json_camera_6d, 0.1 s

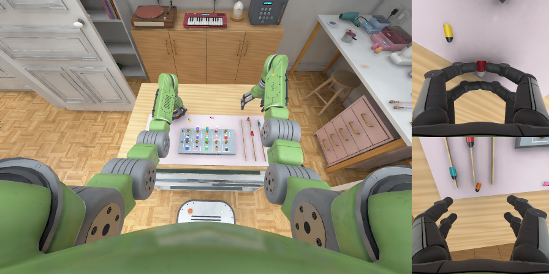R 259 -170 816, -10 47 88, -99 -10 -6, 99, tips 18 -58 147, 18 57 147, -18 56 147, -18 -57 147. L -174 -130 891, -1 46 89, -85 47 -25, 11, tips 18 14 131, 18 -13 131, -18 -6 129, -18 6 129. Base. Camera 735, 0 -48 -88
{"right": {"position": [0.259, -0.170, 0.816], "rotation": [-0.064, 0.875, -0.481, -0.993, -0.104, -0.056], "gripper": 0.099, "thumb": [0.018, -0.058, 0.147], "index": [0.018, 0.057, 0.147], "middle": [-0.018, 0.056, 0.147], "ring": [-0.018, -0.057, 0.147]}, "left": {"position": [-0.174, -0.130, 0.891], "rotation": [0.532, 0.755, -0.384, -0.847, 0.467, -0.255], "gripper": 0.011, "thumb": [0.018, 0.014, 0.131], "index": [0.018, -0.013, 0.131], "middle": [-0.018, -0.006, 0.129], "ring": [-0.018, 0.006, 0.129]}, "base": [0.000, 0.000, 0.000]}

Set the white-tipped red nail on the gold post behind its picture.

{"right": {"position": [0.259, -0.170, 0.816], "rotation": [-0.064, 0.875, -0.481, -0.993, -0.104, -0.056], "gripper": 0.090, "thumb": [0.018, -0.056, 0.147], "index": [0.018, 0.053, 0.147], "middle": [-0.018, 0.051, 0.147], "ring": [-0.018, -0.054, 0.147]}, "left": {"position": [-0.174, -0.130, 0.891], "rotation": [0.532, 0.754, -0.385, -0.847, 0.467, -0.255], "gripper": 0.000, "thumb": [0.018, 0.007, 0.127], "index": [0.018, -0.004, 0.126], "middle": [-0.018, 0.000, 0.126], "ring": [-0.018, 0.000, 0.126]}, "base": [0.000, 0.000, 0.000]}
